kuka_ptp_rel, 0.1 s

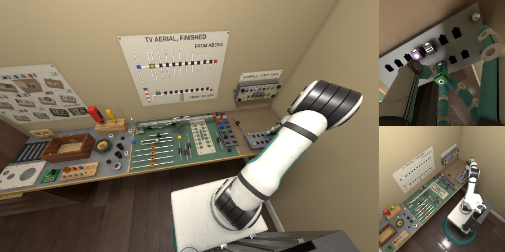R joints 60 35 89 0 56 115, 361 -511 100, 0 1 -100, -100 -9 0, 18, tips 0 -19 145, 89 -29 145, 7 15 144, -6 15 144, -91 -29 145. Torso joints 665. Base. Camera 16 166 758, 63 -14 -77, -23 -97 0

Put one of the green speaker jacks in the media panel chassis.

PTP_REL {A1 0.57, A2 1.26, A3 -1.26, A4 -0.06, A5 0.00, A6 2.05}
GRIP(17.4)
SET_ring({ring_x -1.1, ring_y -0.1, ring_z 0.5})
